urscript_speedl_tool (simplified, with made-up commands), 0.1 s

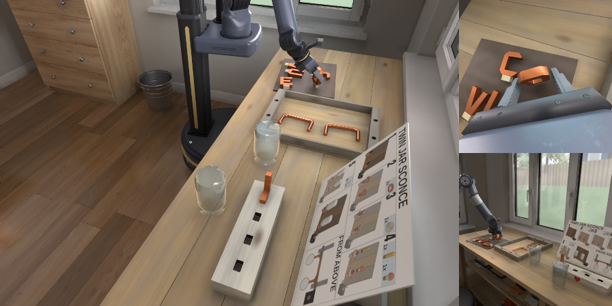R 369 629 1221, 63 75 19, 28 1 -96, 65. Base. Camera 695, -1 66 75, 100 1 0

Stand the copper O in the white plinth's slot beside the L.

speedl(in_tool([0.019, 0.001, -0.014, -0.01, -0.69, 0.00]), a=5)
rq_move(104)
set_base([0.000, 0.000, 0.00])
